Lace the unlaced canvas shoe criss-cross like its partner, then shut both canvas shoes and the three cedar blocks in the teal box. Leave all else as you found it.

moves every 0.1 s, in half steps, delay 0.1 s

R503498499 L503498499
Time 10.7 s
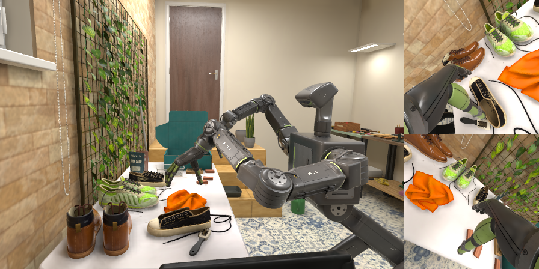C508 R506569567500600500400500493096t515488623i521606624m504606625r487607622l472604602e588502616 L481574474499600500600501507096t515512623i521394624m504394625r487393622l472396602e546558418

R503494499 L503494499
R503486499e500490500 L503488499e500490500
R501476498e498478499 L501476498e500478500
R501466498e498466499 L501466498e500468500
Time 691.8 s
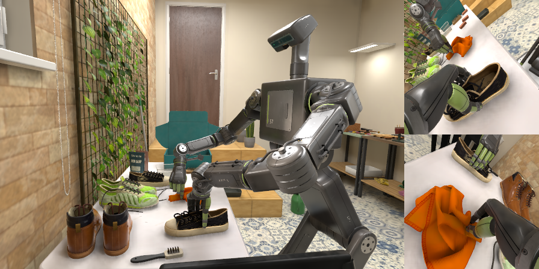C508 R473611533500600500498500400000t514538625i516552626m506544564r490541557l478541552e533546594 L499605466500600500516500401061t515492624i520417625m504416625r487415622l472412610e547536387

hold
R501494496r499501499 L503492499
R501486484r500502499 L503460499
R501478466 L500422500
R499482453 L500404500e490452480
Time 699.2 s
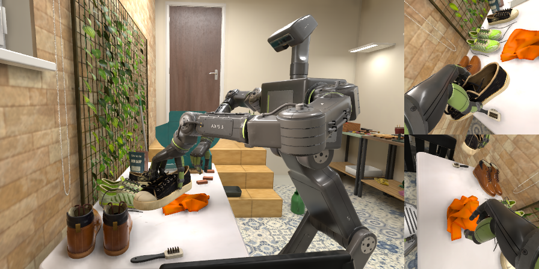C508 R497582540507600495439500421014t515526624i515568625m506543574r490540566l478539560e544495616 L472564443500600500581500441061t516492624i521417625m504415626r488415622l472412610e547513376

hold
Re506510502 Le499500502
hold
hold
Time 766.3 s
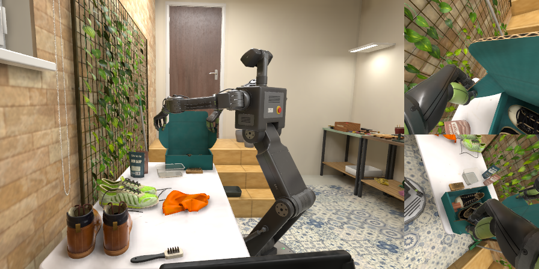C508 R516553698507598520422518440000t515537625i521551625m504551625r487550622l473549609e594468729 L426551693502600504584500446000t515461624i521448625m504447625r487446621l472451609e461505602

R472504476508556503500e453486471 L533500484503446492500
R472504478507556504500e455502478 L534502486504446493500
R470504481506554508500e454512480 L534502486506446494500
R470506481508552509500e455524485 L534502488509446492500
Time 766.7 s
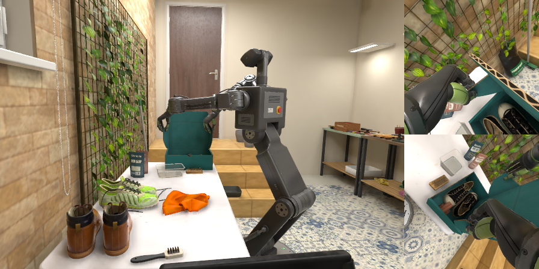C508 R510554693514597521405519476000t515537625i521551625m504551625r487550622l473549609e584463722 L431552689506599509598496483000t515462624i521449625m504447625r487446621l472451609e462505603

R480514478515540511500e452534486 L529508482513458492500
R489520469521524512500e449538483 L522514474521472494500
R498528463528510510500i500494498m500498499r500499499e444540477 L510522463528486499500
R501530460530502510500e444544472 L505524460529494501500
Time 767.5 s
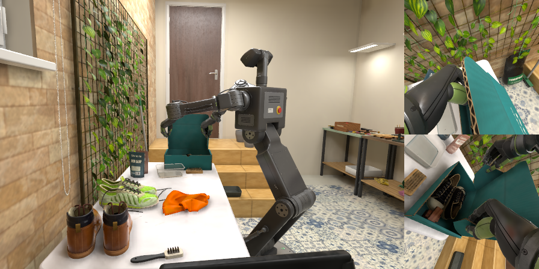C508 R505560683509591540401506508000t515537625i521551625m504550625r487549621l473549609e567473714 L437558680505593536599490513000t515462624i521449625m504447625r487446621l472451609e460512590

hold
L503496499
R504506499503502499500 L501500496
R506518487512502502500e476530490 L503510486511500499500
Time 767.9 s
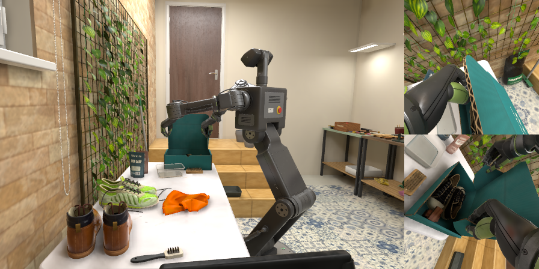C508 R505560684509591540401506508000t515537625i521551625m504550625r487549621l473549609e567473714 L437558681505593536599490513000t515461625i521448625m504447626r488446621l472451609e460512590

R506530475521500505500e459552478 L505522472523500501500
R507538468527498507500e452564469 L505530466529500501500
R507538468530498506500e452566462 L505530468529500501500
R507538473530498506500e456570462 L505528474528500503500
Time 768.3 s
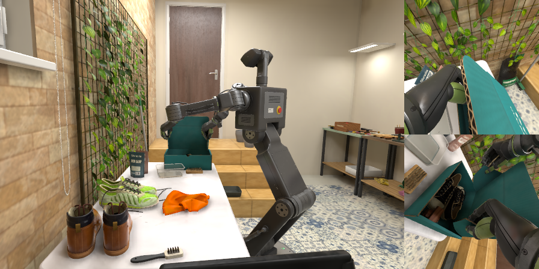C508 R505564679505585552400501508000t514537625i521551625m504551625r487549621l473549609e560481709 L438563676505588548599489511000t515461625i521448625m504447626r488446622l472451609e461515579

R508540475528496505500e462572462 L504530476528500503500
R510542478528496505500e469572462 L501530477528500505500e510508470
R509544480528494503500e473574461 L500532477528502505500e515514455
R508544484529494501500e479574461 L499532478528504505500
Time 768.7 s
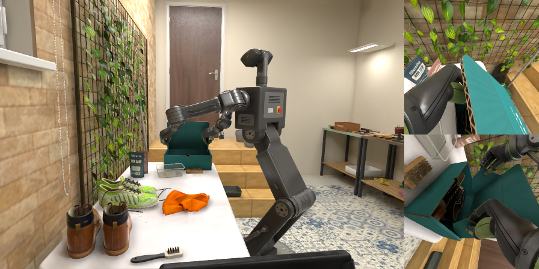C508 R506571674500572569400496505000t514537624i521551625m503551625r487550621l473549609e551494701 L438570672503576565599489509000t515461625i521448626m504447626r488446622l472451609e464518567

R509542486527494501500e486570466 L500530481526504505500
R510528491517496499500 L501516490516502503500
Rt503516494m501498500 L501502496
hold
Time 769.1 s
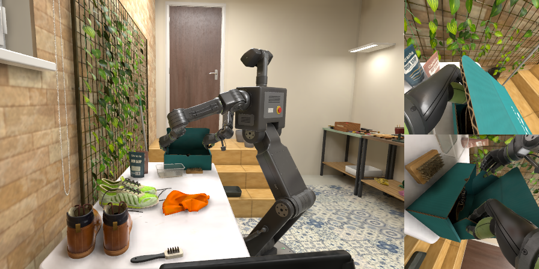C508 R506578672496559581400494499000t514537624i521551625m503551625r487550621l473549609e548506695 L438576668503564577599490504000t515461625i521448626m504447626r488446622l472451609e467522560

R504504501
hold
L503494499
hold
Rt502508498i500496499m500499500r500499500
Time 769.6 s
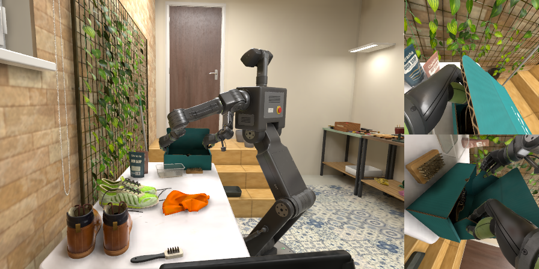C508 R506578672496559581400494499000t514538624i521551625m504551626r487550621l473549609e548506694 L438576668503564577599490504000t515461625i521448626m504447626r488446622l472451609e467522560

Rt500501500i500499500m500500501r500501500
Rt500498500i500502500m500502500r500502500l500503500
Rt501496500i500504500m500504500r500505500l500504500
Rt502491499i500514499m500513499r500511500l500514500
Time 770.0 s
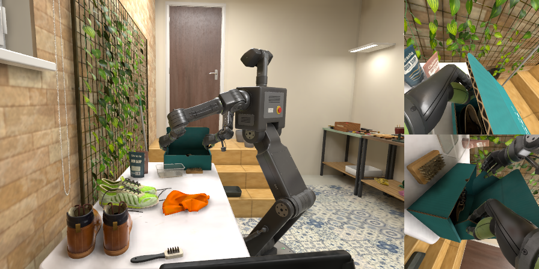C508 R506579671496559581400494499002t512535625i521552626m504552626r487551621l473550609e548506694 L438576669503563577599490504000t516461625i521448626m504447626r488447621l472451609e467522560

Rt503487499i500517500m500513499r500516500l500518500
R504498501t503488499i500512500m500511499l500514500
Rt502494500i500505500l500508500
Rt500502500
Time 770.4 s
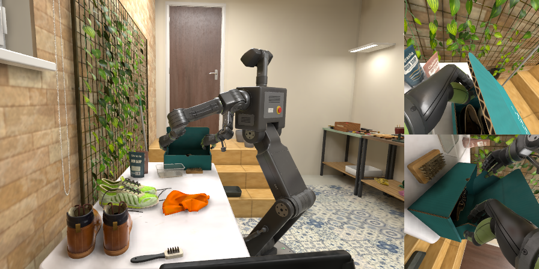C508 R507579672496559581400495499030t515522624i521568626m504566625r487567621l472568609e548507694 L438576669503564577599490504000t516461625i521448626m504447626r488447621l472451609e467522560

Rt500505501
R505488487e501510498
R506468464501498498500e501520496
R509454448e501528492 Lt503487495m500505498
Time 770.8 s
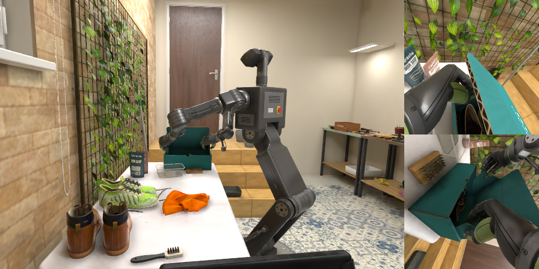C508 R507577670497559581400495499027t516525625i521568625m504567625r487568621l472569609e548508694 L438576669503564577599490504000t516461625i521448626m504447626r488447621l472451609e467522560

R510452444501498498500e500534487
R532458456493492489500t499506500i500496500m500495500r500496500l500495500e514542509
R568470481482484473500e540546551
R589478507472480463500t500506499i500496500m500495500r500496500l500495500e566556579
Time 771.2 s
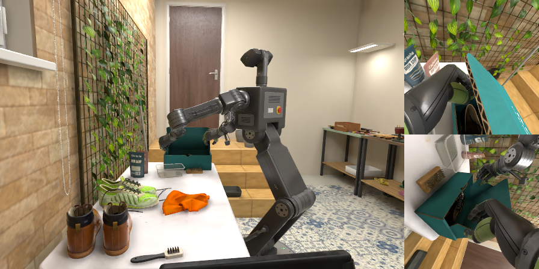C508 R512568659497562578400502494022t515528625i521566625m504565625r487566621l472567609e550515694 L438576668503564577599490504000t516462624i521448625m504448626r488447621l472451609e467522560

R592480521469480460500t500506500i500495500m500495500r500496500l500494500e570532585
R573472540465478465500t500505500m500495500r500496500l500494500e576474600
R538456562460476476500i500495500m500495500r500496500l501494500e603442620
R510442582453478482500t500505500i500495500m500495500r500496500l501494500e640452622
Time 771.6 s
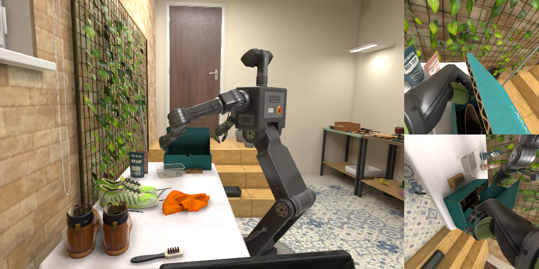C508 R528564665504580561406524474009t515535625i521560625m504558625r487561621l472560609e564519713 L438576668503564577599490504000t516462624i521448625m503448626r488447621l472451609e467522560

R498438592450478485500t500505500i500495500m500495500r500496500l500494500e657472598
R492436597451478488500t500505500i500495500m500495500r500495500e646478569
R490436598451476488500t500505500i500495500m500496500r500495500
R480448584452476492500t500502500i500497500m500499500r500494500
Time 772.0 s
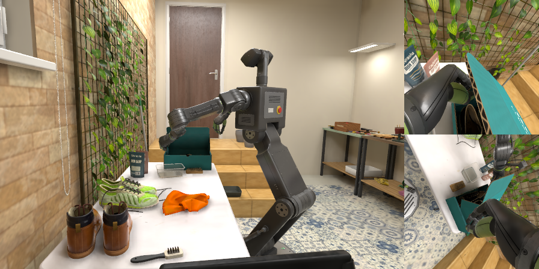C508 R528551684505596529415520451000t515540625i521555626m504552625r487556621l472553609e595511734 L438576668503564577599490504000t516462624i521448625m503448626r488447621l472451609e467522559

R465468564454476497500t500506498i499497499m500499499
R447496539457476502500t501512496i499495498m500497499
R425522515459474509500t501516494i499493497m500496498
R414542498462474512500t501506498i500497499m500498500
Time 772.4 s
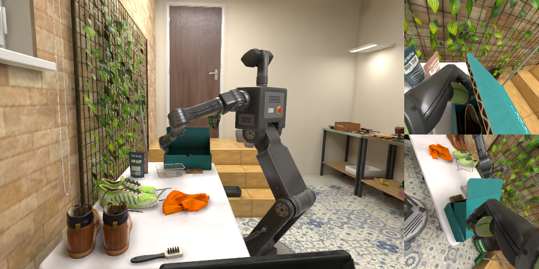C508 R518547695503600496426500433000t515544624i521553626m504551625r487551621l472553609e604513736 L438576668503564577599490504000t516462624i521448625m504448626r488447621l472451609e467522559

R410548492463476515500t501503499i500498499m500499500
R407548487470480513500
R409546482482488509500m500499499
R426540475e424508455 Lt502486495i500504498m501504497r500502499
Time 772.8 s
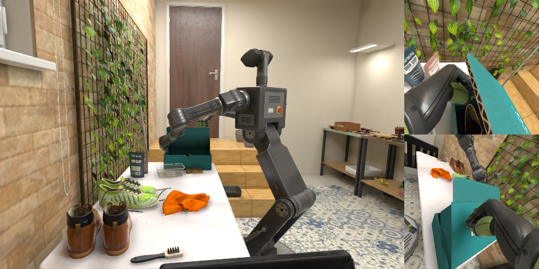C508 R498557692497596471438475425000t515544624i521554626m504551626r487551621l472553609e588525727 L438576668503564577599490504000t516462624i521448625m504448626r488447621l472451609e467522559

R452534473499498502500e452500469
R477520482e474498483
R494508492
hold
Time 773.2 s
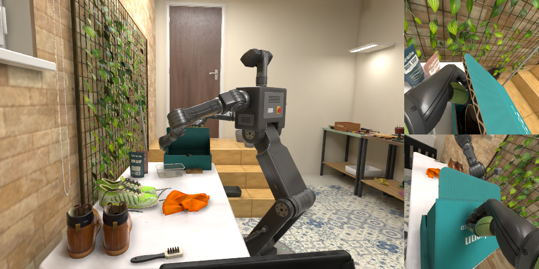C508 R488563687496595469440473425000t515543624i521552625m504551625r487551621l472553609e577526720 L438576668503564577599490504000t515461624i521448625m504447625r488447621l472451609e467522559

hold
R503502497t500504499
Le504510499
Rt501504498i501500500 Le512528496
Rt501504498i500501500 L504496501e516538495
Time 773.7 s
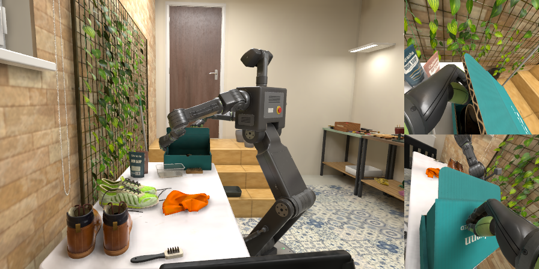C508 R488563687496595469440473425000t514543625i521552625m504551625r487551621l472553609e576526720 L438576668503564577599490504000t515461624i521448625m504447625r488447621l472451609e468523559

Le518540496
R505502498 Le522544497
Le524546498
Rt500503499 Le528548499
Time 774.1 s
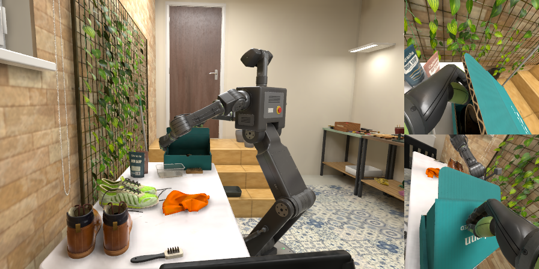C508 R488563687496595469440473425000t514542624i521552624m504551625r487551621l472553609e576526720 L438576668503564577599490504000t515461624i521448625m504447625r488447621l472451609e472531558

L504498501e531552502
L504498499500500500500e534554505
Le539558509
Le542558514
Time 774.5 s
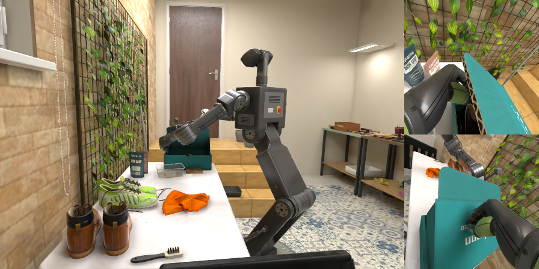C508 R488563687496595469440473425000t514542624i521552624m504551625r487551621l472553609e576526720 L438576668503564577599490504000t515461624i521447625m504447625r488447621l472451609e478542557

Le544558519
L504498501e549560525
Le552558533
L504498499e555556538
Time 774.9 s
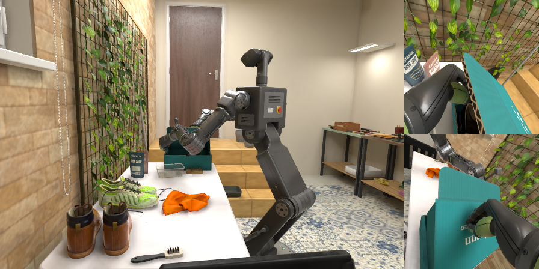C508 R488563687496595469440473425000t514542624i521552624m504551625r487551621l472553609e576526720 L438576668503564577599490504000t515461624i521447625m504447625r488447621l472451609e488554561

L504500499501502498500e557554545
Le557550551
L504498501500500500500e558544558
L504498501e559538562
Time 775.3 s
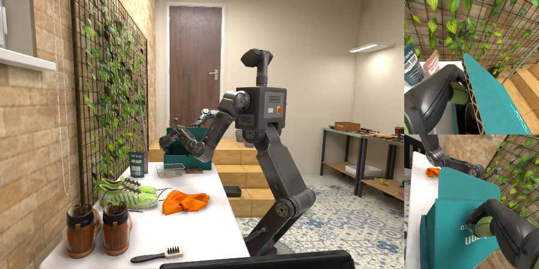C508 R488564687496595469440473425000t514542624i521552625m504551625r487551621l472553609e576527720 L438576668504563577599490504000t515461624i521447625m504447625r488447621l472451609e500566570

Le557534568
L506500502e544522557
Le523510531
hold
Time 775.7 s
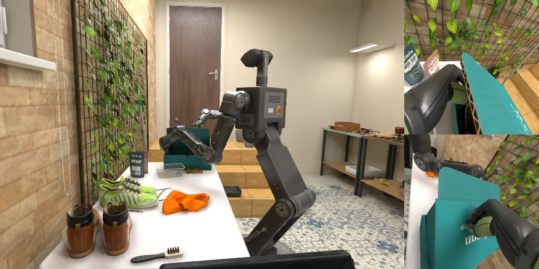C508 R488564687496595469440473425000t514543624i521553625m504551625r487551621l472553609e576527720 L438576668503564577599490504000t516461624i521447625m504447625r488447621l472451609e512573582

hold
L502496501t502492497i499504499m500503499
Lt501498500i500501500m500501500r500501500
Lt500502500i500498500m500498500r500498500l500498500
Rt501504499 Lt500503500i500496500m500496500r500496500l500496500
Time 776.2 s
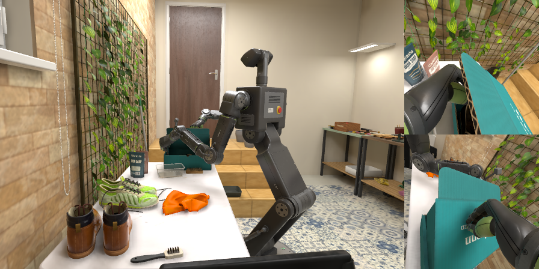C508 R488564687496595470440474425000t514543624i521553625m504551625r487551621l472553609e576526720 L438576668503564577599490504000t516462624i521447626m504447625r488447621l472451609e513573583

L504498501t500506500i500492500m500493500r500491500l500492500
Ri500499500 Lt500511500i500485500m500488500r500487500l499484501
Li500489499m500486499r500488500l500487501
Li500494500m500488499r500491500
